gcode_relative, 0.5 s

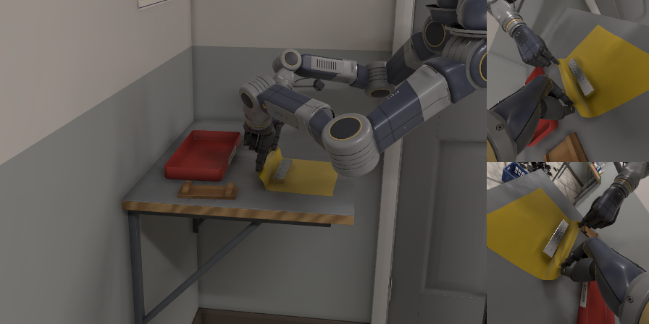R 522 -155 900, 15 -1 -99, 4 100 0, 0, tips 15 39 126, 21 50 126, 6 45 63, -10 43 56, -22 41 51. L 530 19 902, 16 0 -99, 4 100 1, 0, tips 14 -39 126, 16 -52 126, 6 -45 63, -10 -43 56, -22 -42 51. Base. Camera 309 1471 1417, 17 -93 -33, -98 -18 0

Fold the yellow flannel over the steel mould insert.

T1 G91 G1 X-55.6 Y1.8 Z-7.0 A-0.8 B-14.7 C-0.1 S0.0
T2 G91 G1 X-58.1 Y2.7 Z-11.6 A-0.7 B-15.2 C0.2 S0.1
